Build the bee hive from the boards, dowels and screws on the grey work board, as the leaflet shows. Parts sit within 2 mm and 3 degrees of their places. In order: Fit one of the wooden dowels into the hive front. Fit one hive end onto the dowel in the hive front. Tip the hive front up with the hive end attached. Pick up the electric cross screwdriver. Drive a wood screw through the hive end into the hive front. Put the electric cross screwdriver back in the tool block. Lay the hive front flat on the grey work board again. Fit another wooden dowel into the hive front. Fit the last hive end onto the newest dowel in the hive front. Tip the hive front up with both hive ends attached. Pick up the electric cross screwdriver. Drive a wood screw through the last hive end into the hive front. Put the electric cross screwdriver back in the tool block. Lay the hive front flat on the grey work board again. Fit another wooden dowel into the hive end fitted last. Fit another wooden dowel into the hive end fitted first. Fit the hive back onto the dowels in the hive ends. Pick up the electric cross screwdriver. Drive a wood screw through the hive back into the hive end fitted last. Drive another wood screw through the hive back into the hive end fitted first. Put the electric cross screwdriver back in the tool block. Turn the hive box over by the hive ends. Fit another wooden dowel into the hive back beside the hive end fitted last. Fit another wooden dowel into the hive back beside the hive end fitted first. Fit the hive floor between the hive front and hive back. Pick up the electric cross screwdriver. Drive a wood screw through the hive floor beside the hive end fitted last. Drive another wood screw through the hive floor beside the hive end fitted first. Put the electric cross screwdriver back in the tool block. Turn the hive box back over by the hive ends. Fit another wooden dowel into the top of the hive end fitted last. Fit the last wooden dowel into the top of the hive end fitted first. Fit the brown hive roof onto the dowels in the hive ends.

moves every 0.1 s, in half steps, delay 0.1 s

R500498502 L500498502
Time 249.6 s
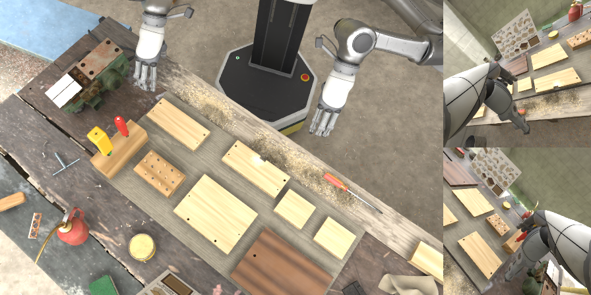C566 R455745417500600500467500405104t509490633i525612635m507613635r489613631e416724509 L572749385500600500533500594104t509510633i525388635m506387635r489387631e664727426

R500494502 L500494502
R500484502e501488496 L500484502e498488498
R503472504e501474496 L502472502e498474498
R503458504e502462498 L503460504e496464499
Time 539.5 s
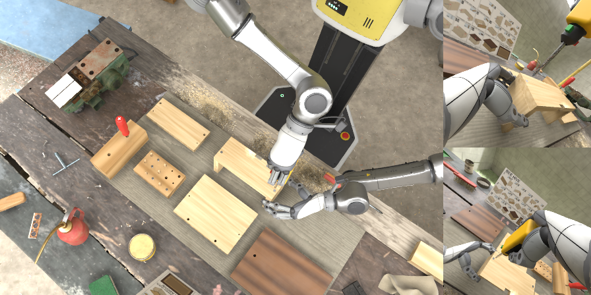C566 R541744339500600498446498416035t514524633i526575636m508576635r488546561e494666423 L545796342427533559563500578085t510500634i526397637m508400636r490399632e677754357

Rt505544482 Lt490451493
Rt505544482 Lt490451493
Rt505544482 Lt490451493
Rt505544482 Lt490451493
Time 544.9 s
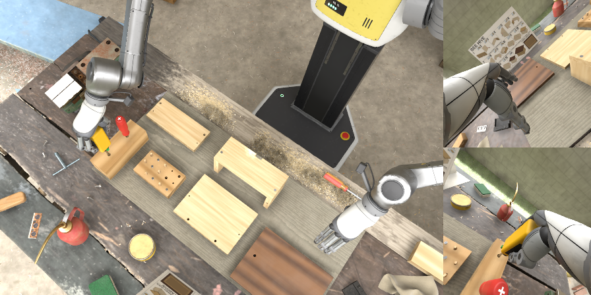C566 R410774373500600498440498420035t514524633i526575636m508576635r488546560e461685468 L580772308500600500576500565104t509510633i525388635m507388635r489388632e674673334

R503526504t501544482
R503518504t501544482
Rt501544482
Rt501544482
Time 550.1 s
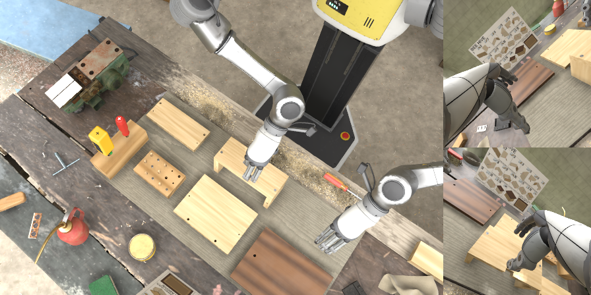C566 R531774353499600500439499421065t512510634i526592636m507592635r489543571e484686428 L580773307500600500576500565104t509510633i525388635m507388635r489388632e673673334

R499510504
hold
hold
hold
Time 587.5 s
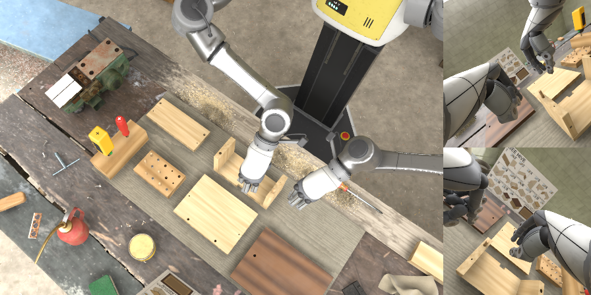C566 R520773342500600500449500414014t516535635i526565636m507566636r489544571e478700435 L547770333468594488576533557000t523452587i518448635m506453580r489457572e657695329

R398526521500506500500 L471528528
R400522521498506500500 L493532509
R400522519498506500500e472508546 L501526504
R400524521500506500500e477504539 L502520502
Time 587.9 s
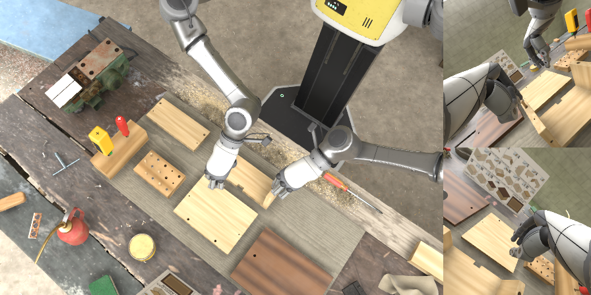C566 R497779346500600500445500416014t516535635i526565636m507566636r489544571e471703446 L541776338468594488576533557000t523452587i518448635m506453580r489457572e651700329

R400524521500506500500e482508533 L500522502i500501500
R398524521500506500500e484512532 L500526502
R398526519498506500500e486512532 L500532502
R397526517498506500500e489510526 L502538502
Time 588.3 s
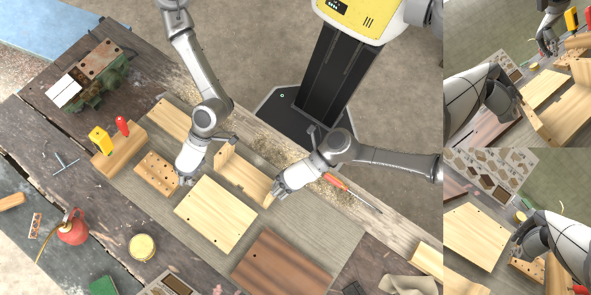C566 R475784351500600500442500419014t516535635i526565636m507566636r489544571e467704454 L541778338467594488576534556000t523452587i519449634m506453580r489457572e651703329

R399526517500506502500 L502530498
R421532516500504502500 L504518499
R445544513498504502500 L504524501
R471544506 L504520499i500498501
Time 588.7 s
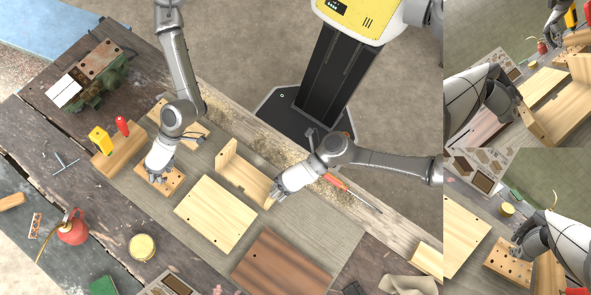C566 R455792354500600500439500421014t516535635i526565636m507566636r489544571e466708457 L541783338467594487575534556000t522452587i519450634m506453580r489457572e651707330

R490530499 L502512498i500497501
R500516498500500500500 L502490498
L504462497e499466496
L519436487i499499500e520444495
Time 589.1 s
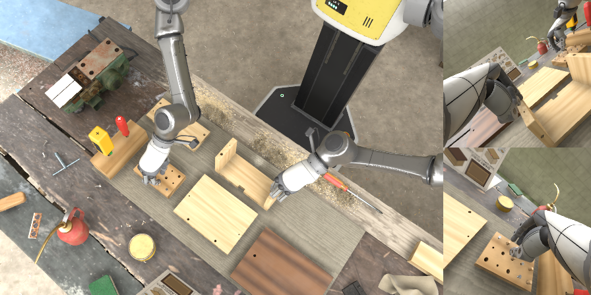C566 R453798354500600500438500421014t516535635i526565636m507566636r489544571e467711457 L541781338468594488576533556000t523452587i519448635m506453580r489457572e651703329

L539430475e544436498
L543446474
L532468480i500501500
L515486488i500502500
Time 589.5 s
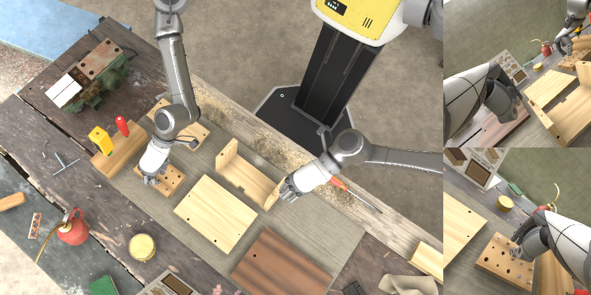C566 R453797355500600500438500421014t516535635i526565636m507566636r489544571e467711458 L548769333468594488576533556000t523452587i518448635m506453580r489457572e661693329

L503496496i500501500
hold
hold
L503498504
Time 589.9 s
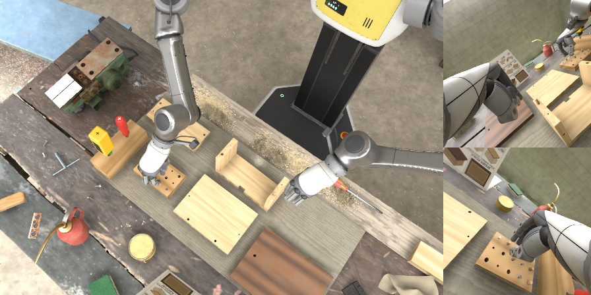C566 R453798354500600500438500421014t516535635i526565636m507566636r489544571e467711457 L549768332468594488576533556000t523452587i519448635m506453580r489457572e662692329

hold
R502498502 L502500502
L502500502
R502498502 L502500502
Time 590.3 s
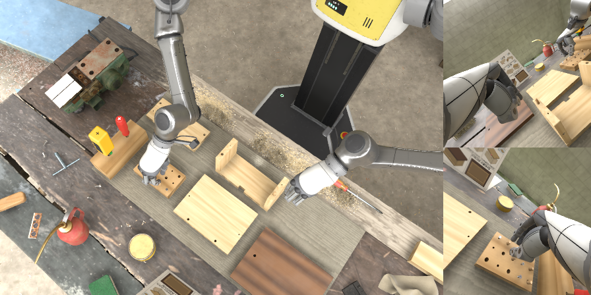C566 R453797354500600500438500421014t516535635i526565636m507566636r489544571e467711457 L549768332468594488576533556000t523452587i519448635m506453580r489457572e662692329

L502498502
R502498502
hold
L491504507
L465514523500498500500
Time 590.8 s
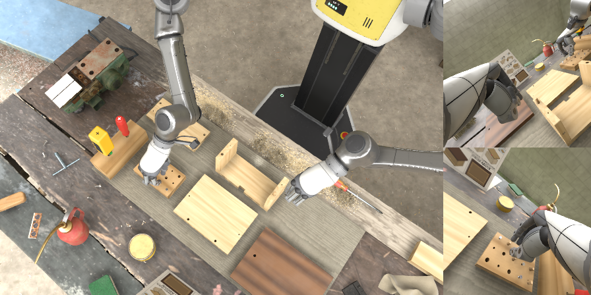C566 R453797354500600500438500421014t516535635i526565636m507566636r489544571e467711457 L549768332468594488576533556000t523452587i519448635m506453580r489457572e662692330

L454524530
L470532520e457530498
L491530507e480526501
L503526504e490520501
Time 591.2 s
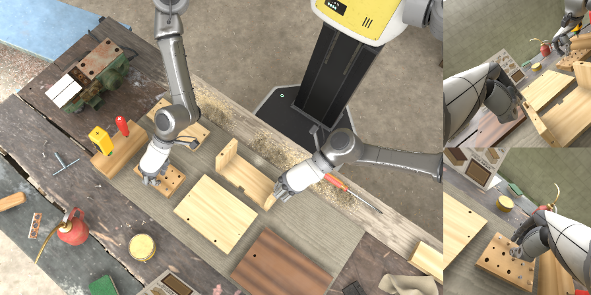C566 R453798354500600500438500421014t516535635i526565636m507566636r489544571e467711457 L542774335468594488575533557000t523452587i519448635m506453580r489457572e654698329

L504522503
L502520502
L500522502
L500530502
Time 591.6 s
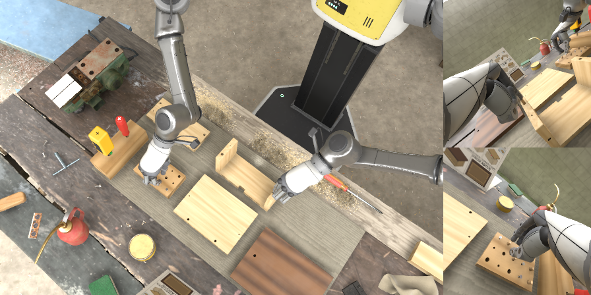C566 R453797355500600500438500421014t516535635i526565636m507566636r489544571e467711457 L542778336467594487575534557000t523452587i519448635m506453580r489457572e653702329

L502538500
L502542500
L502546502
L502548502
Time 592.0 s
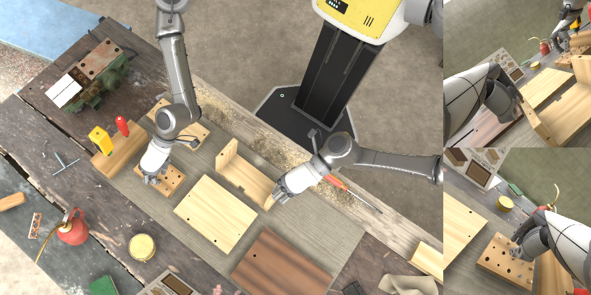C566 R453797355500600500438500421014t516535635i526565636m507566636r489544571e467711457 L542780336467593487575535557000t523452587i519449634m506453580r489457572e653704329

L502546500
L502534500
L504518499e492500499
L502492500e494482497
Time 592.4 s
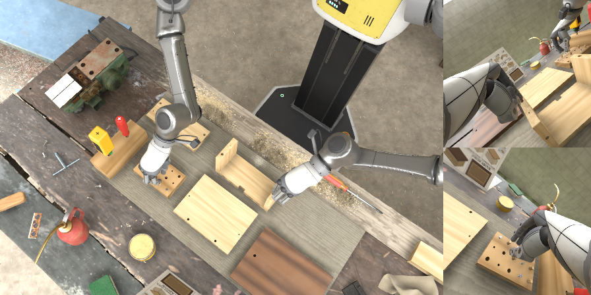C566 R453797355500600500438500421014t516535635i526565636m507566636r489544571e467712457 L542781336467594487575534557000t523452587i519448634m506453580r489457572e653704329

L509464495e508466497
L530440482i500499500e536450499
L545438474e549444502
L540456479
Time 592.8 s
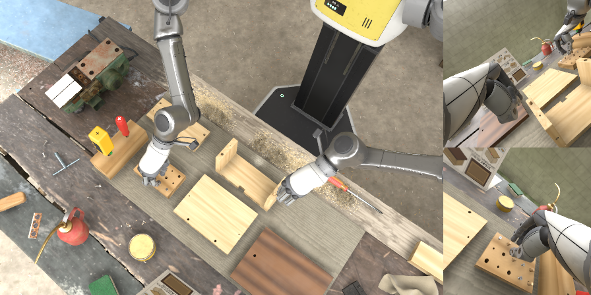C566 R453797354500600500438500421014t516535635i526565636m507566636r489544571e467711457 L547771332468594488575533557000t522452587i519450634m506453580r489457572e659695329

L522478485i500498501
L507492493i500498501
hold
hold
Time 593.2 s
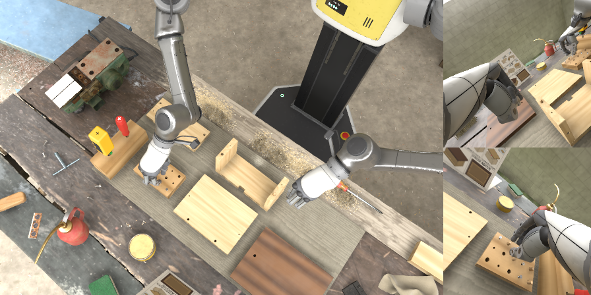C566 R453797354500600500438500421014t516535635i526565636m507566636r489544571e467711457 L550768329468594488575533557000t522452587i519449634m506453580r489457572e663692330

hold
L503496504
hold
hold
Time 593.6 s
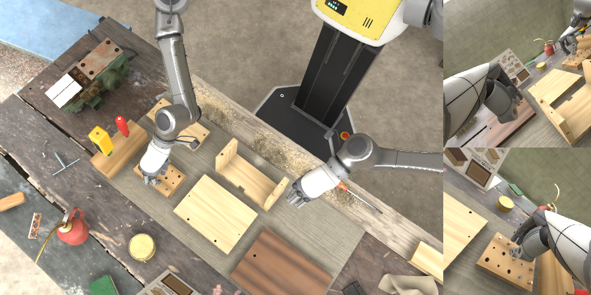C566 R453797354500600500438500421014t516535635i526565636m507566636r489544571e467711457 L550768330468594488575533557000t523452587i519448635m506453580r489457572e663692330

L500498502
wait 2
R501506490
R499514480 L500498502
R500520484
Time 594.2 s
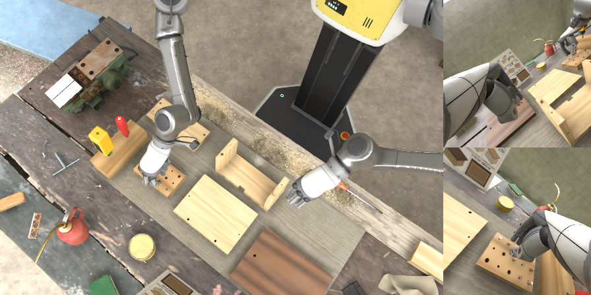C566 R453799353500600500438500421014t516535635i526565636m507566636r489544571e469713455 L550768330468594488575533557000t523452587i519448635m506453580r489457572e663692330

R499520496
R502518502
R501514504e509510491
R501508504
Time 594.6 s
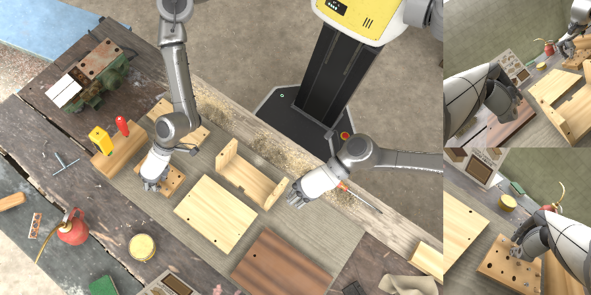C566 R453803351500600500438500421014t516535635i526565636m507566636r489544571e470715453 L550768329468594488575533557000t523452587i519448635m506453580r489457572e663692330

hold
hold
Rt500503500i500498500m500498500
Rt501506500i500494500m500495500
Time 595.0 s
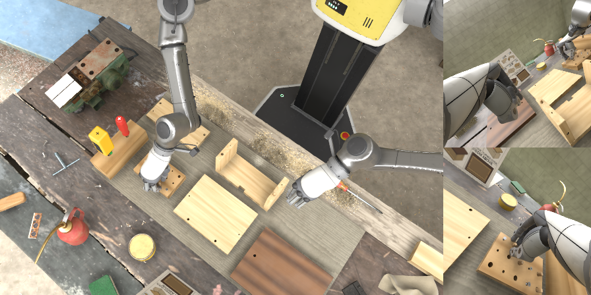C566 R453804351500600500438500421014t516535635i526565636m507566636r489544571e470716453 L550768329468594488575533557000t523452587i519448635m506453580r489457572e663692330

Rm500495500
Rt501506500i500494500m500494500
Rt501506500i500494500m500494500
Rm500494500
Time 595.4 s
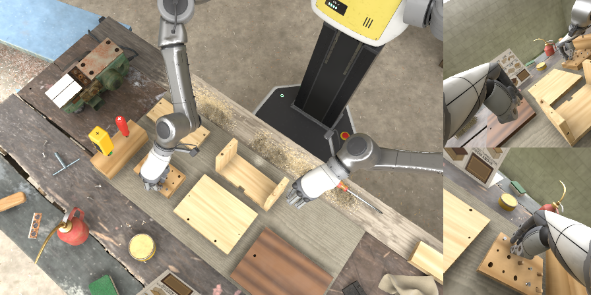C566 R453804351500600500438500421003t517541635i526560636m507561636r489544571e470716453 L550768329468594488575533557000t523452587i519448635m506453580r489457572e663692330

Rt501504499i499497499m500498499r500500499
Rr500500498
R500498502r500500497 L497502506
R500484502 L472518530
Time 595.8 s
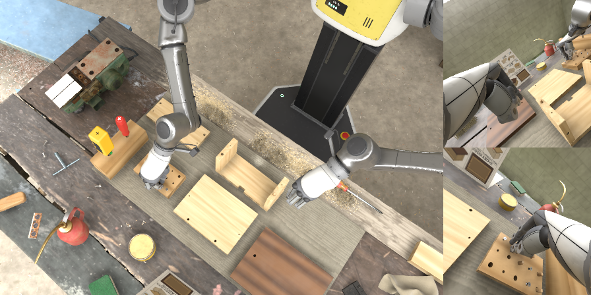C566 R453804351500600500438500421000t517543635i526557636m507558635r489544570e470716453 L550768330468594488575533557000t523452587i519448635m506453580r489457572e663692330

R502468502 L448534551e432544493
R513458506 L454532546e433534495
R528456514500498500500 L472518530e457520498
R557452523500494500500 L490506515e482514500
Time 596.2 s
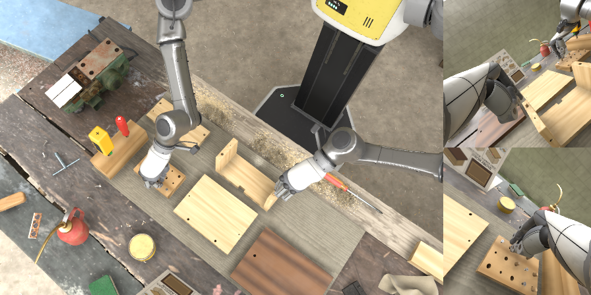C566 R455797352500600500438500421000t517543635i526557636m507558635r489544568e467711456 L541775338468594488575533557000t523452587i519448635m506453580r489457572e651699329

R583448530500490500500 Le496506501
R593450534500490500500
R593454536502490498500 L502500502500502500500
R593452532502490498500e493470505
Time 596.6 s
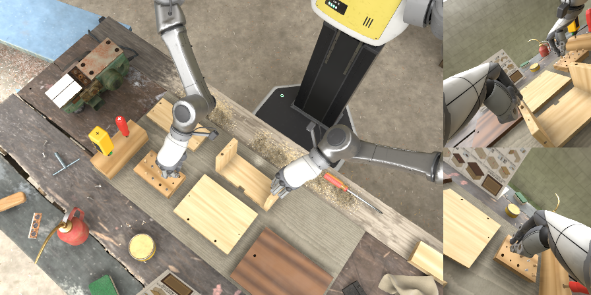C566 R472787358499600499444498417000t517543635i526557636m507558635r489544568e464705462 L541775339468594488575533557000t523452587i519448635m506453580r489457572e651700329

R593452532502490500500e496470499
R593452534502490500500e498476498
R591454534502492498500e501478492
R583470530502492498500
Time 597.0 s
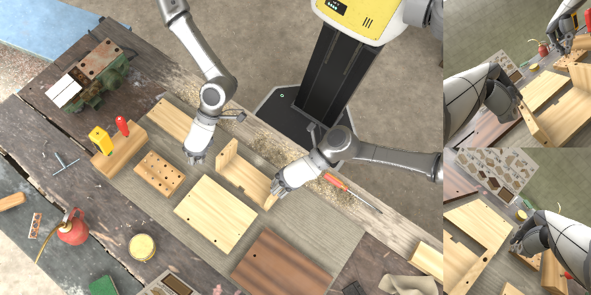C566 R491776365499600499449498414000t517543635i526557636m507558635r489544568e463699462 L541775338468594488576533557000t523452587i519448635m506453580r489457572e651700329

R566488524502492500500
R538504513
R513512504
hold
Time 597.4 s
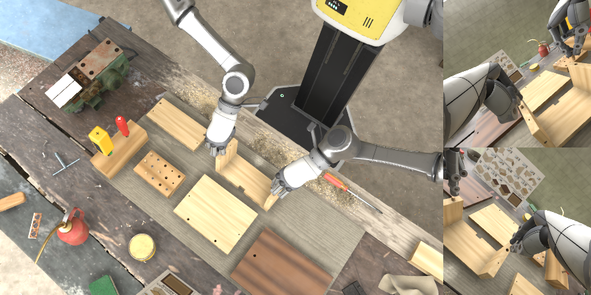C566 R503775368499600499453499412000t517543635i526557636m507558635r489544568e464700461 L541775338468594488576533557000t523452587i519448635m506453580r489457572e651700329

R501502504
L501498504
hold
hold
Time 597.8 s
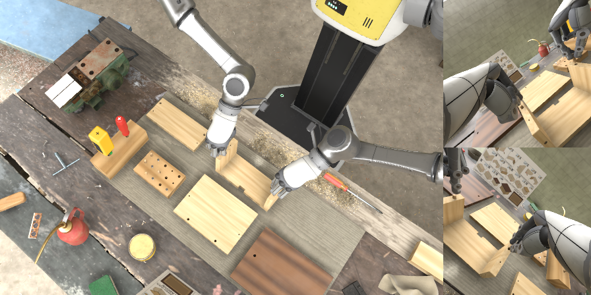C566 R503776369500600499453499412000t517543635i526557636m507558635r489544568e464701461 L541775339468594488576533557000t523452587i519448635m506453580r489457572e651700329

hold
L500500502
L500500502
hold
L500498502
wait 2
R502502502
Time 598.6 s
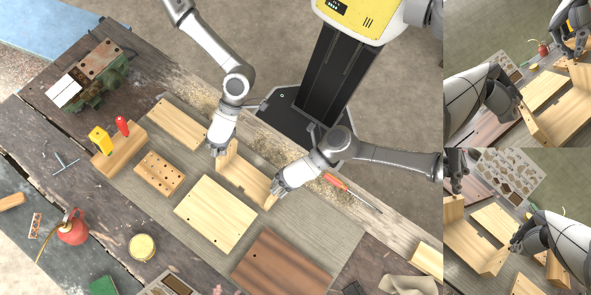C566 R503776368500600499453499412000t517543635i526557636m507558635r489544568e463700461 L540775339468594488576533557000t523452587i519448635m506453580r489457572e651700329

R503506504
hold
R501502504
R500504502
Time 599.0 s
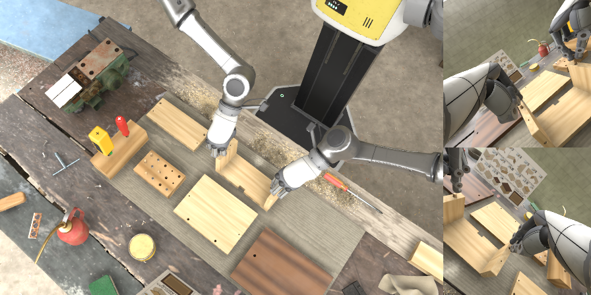C566 R503777369500600500453499412000t517543635i526557636m507558635r489544568e464701461 L540775339468594488576533557000t523452587i519448635m506453580r489457572e651700329

R500504502
R500504502
R501504504
R501504504
